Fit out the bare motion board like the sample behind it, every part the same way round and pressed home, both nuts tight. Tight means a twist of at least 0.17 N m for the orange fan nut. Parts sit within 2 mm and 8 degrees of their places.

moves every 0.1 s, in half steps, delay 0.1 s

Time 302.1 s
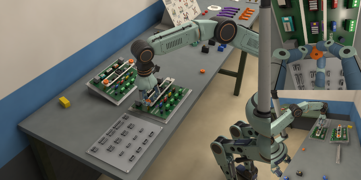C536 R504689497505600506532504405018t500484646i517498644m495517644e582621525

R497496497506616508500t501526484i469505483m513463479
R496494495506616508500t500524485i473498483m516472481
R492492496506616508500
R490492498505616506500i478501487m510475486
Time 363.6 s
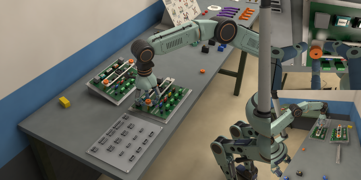C536 R505688496506600506581492557037t500474647i523513647m477513647e582622525

R500500500500494500500
R500500500499484498500
R500500500497448497500
R500500500493408495500
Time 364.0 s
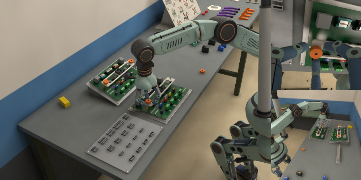C536 R505688496506600506575492566036t500474647i523513647m477513647e582622525

R500500500493388495500
R500500500493386495500
R500500500495386494500
R500500500494386492500
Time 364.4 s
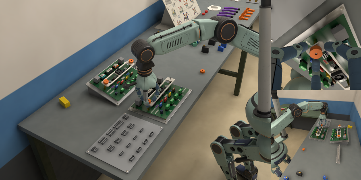C536 R505688496505600506501494600036t500474647i523513647m477513647e582621525

R500500500492386494500
R500500500492386494500
R500500500493384495500
R500500500495386494500
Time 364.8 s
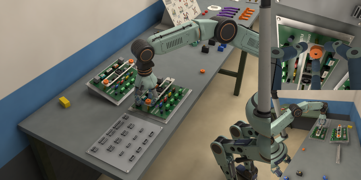C536 R505688496505600506425500566036t500474647i523513647m477513647e582621525

R500500500495386494500
R500500500494386492500
R500500500492384494500
R498500501492384494500
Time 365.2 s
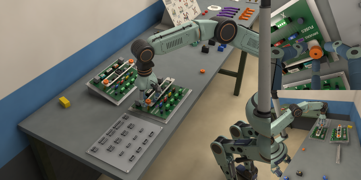C536 R505688496506600506401507485036t500474647i523513647m477513647e582622525

R498500501493384495500
R500500500495384494500
R502500499495386494500
R500500500495386494500
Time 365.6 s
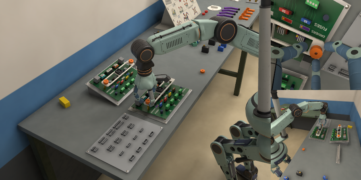C536 R505688496505600506448508415036t500474647i523513647m477513647e582622525

R500500500492386494500
R500500500492384494500
R500500500493384495500
R500498500495386494500
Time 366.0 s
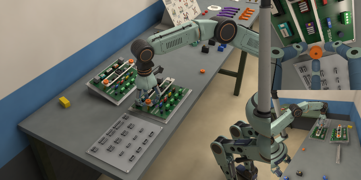C536 R505688497506600506532504405036t500474647i523513647m477513647e582622525

R500500500495384494500
R500500500493384495500
R500500500493386495500
R500500500495394494500
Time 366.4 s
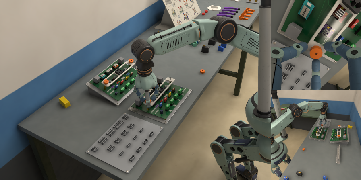C536 R505688497505600506593497464036t500474647i523513647m477513647e582621525

R500500500496434495500
hold
R500500500
R500500500500500500500
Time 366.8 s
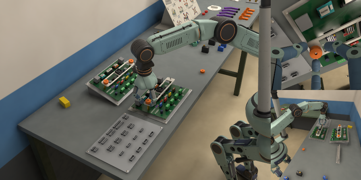C536 R505688497506600506600494503036t500474647i523513647m477513647e582622525

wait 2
Rt500505500i496497500m505497500
R500500500500502500500
R500500500500504500500t500505500i496498500m505497500
R500500500500504500500t500505500i495498500m505497500
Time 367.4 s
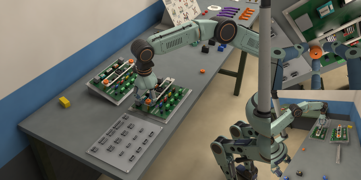C536 R505688497506600506600494503030t500477647i520511647m480512647e582622525

R500500500501510502500t500505500i495498500m505497500
R500500500501522502500t500505500i496497500m505497500
R500500500503558503500t500500499i495497500m501499499
R500502500507594505500t500510495i488493494m513492493
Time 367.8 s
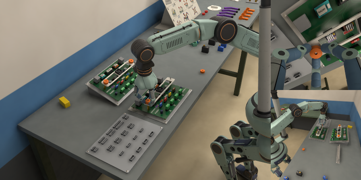C536 R505688496505600506600495493022t500481647i517509647m484510648e582622525

R500502500507610505500t500520489i475488484m523484483
R499500498505614506500t500525486i470487478m529478477
R500500500505614506500t500519490i474494485m519480485
R502498499508616506500t500521489i470496483m518475484
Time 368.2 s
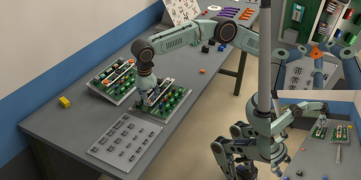C536 R504688496506600506567501426018t500483646i518502646m491514645e582622525

R500498497508616506500t500523487i468499482m517470481
R499498496505616506500t500525485i466500480m518465478
R496496498505614506500t501525485i469506483m515463478
R495494497505614506500t500524486i473499483m517473481
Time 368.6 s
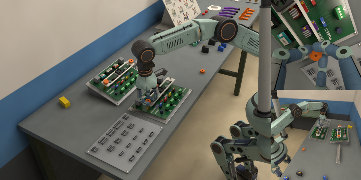C536 R505689497506600506487507401016t500485645i512493642m499518643e582621526

R492492496506614508500i477501485
R492492496506614508500m509474485
R490492498506616508500t500524486i476501485m502480493
R489494496506616508500
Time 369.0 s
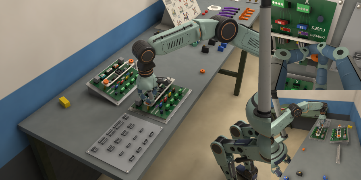C536 R506689497506600507417509445011t500488644i508489639m514506632e582621525

R489496496505614509500m502487495
R491498495505614509500t500525485i474502485m504487494
R489502496506616508500t500526485i473501484m506487493
R486502496506616508500m507487492
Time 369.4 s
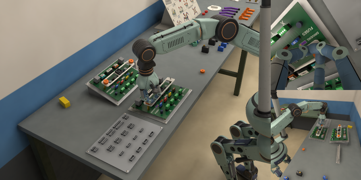C536 R506688497506600506404504528008t500489645i508488640m511503634e583620526

R483502496506616508500t500524485i472501483
R484504500506614508500m507487491
R487502506506616508500t500524484
R489502509506616508500t500525484i471501482m508487491
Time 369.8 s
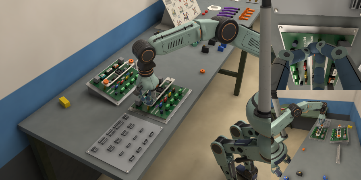C536 R506688495506600506459497591008t500491646i509487640m512502635e582621525

R489502512509616508500t500498501i495516506m484500512
R489502512508614506500
R490506513508616506500i494515505
R497510513507606505500t500509495i488511498m495499503
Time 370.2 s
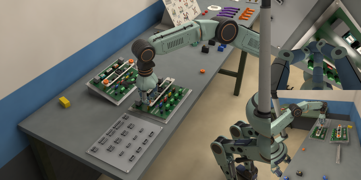C536 R505687495505600505543493590008t500487647i511488643m508499638e582622525

R502514509506566501500t500520489i477504488m509495493
R502514509504524499500t500529482i468499477m519489482
Rt500529482m520488482
Ri468498478m518488483
